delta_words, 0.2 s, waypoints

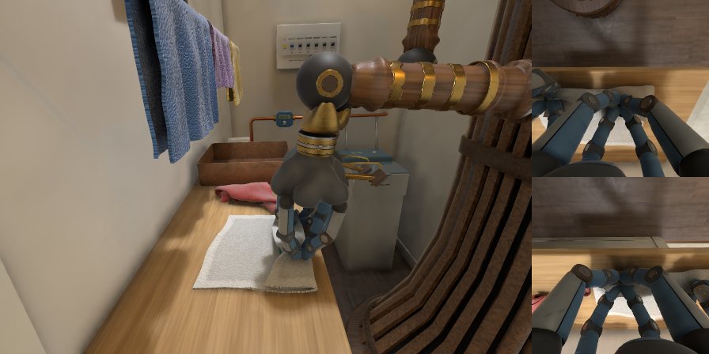R 64 311 535, -25 97 -1, -69 -18 -70, 12, tips 0 -16 176, 13 -2 175, -2 15 177, -15 3 176. L 55 297 404, -10 99 0, 70 7 -71, 5, tips 0 10 180, 14 1 180, -2 -15 181, -13 -1 180. Base. Camera 1202, -1 36 93, 100 3 0

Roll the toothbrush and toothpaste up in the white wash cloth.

R right 1 down 3 tipaway 1 close 11t500499501i502502501m502500500r500497500 L right 0 tipaway 0 open 1t500505499i498498498m502504497r500501499 B500500500
